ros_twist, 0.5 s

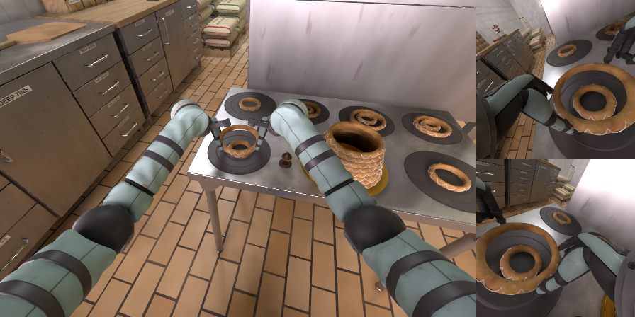R 730 -63 60, 5 34 -94, 99 -13 1, 54, tips 10 -6 104, 11 84 105, 5 37 62. L 730 57 59, 5 -34 -94, -99 -13 -1, 49, tips 10 3 105, 11 -81 106, 5 -37 57. Base. Head 0 33. Camera 205 0 516, 69 0 -72, 0 -100 0

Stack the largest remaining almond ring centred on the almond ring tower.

right_twist: {linear: {x: -0.001, y: -0.001, z: 0.143}, angular: {x: 0.00, y: 0.00, z: 0.00}}
right_gripper: {position: 0.037}
right_thumb: {thumb_x: -0.001, thumb_y: 0.008, thumb_z: 0.001}
right_index: {index_x: 0.001, index_y: -0.004, index_z: 0.001}
right_middle: {middle_x: 0.000, middle_y: 0.000, middle_z: -0.010}
left_twist: {linear: {x: 0.000, y: 0.000, z: 0.143}, angular: {x: 0.00, y: 0.00, z: 0.00}}
left_gripper: {position: 0.034}
left_thumb: {thumb_x: 0.000, thumb_y: 0.000, thumb_z: 0.000}
left_index: {index_x: 0.000, index_y: 0.000, index_z: 0.000}
left_middle: {middle_x: 0.000, middle_y: 0.000, middle_z: -0.008}
cmd_vel: {linear: {x: 0.000, y: 0.000}, angular: {z: 0.000}}
head: {pan: 0.00, tilt: 0.00}
